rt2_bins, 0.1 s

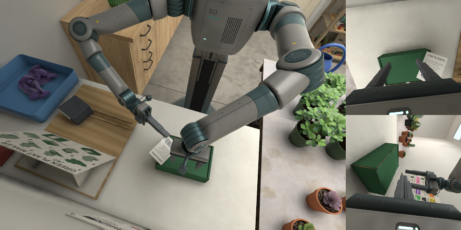R 594 -143 165, 47 87 -16, 9 13 99, 0. L 699 -36 163, 0 0 -100, -3 -100 0, 90. Base. Camera 923 -77 875, -52 -7 -85, -22 97 5

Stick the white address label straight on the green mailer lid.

0 127 137 124 132 127 142 255 128 128 128 128 128 128 75 128 128 128
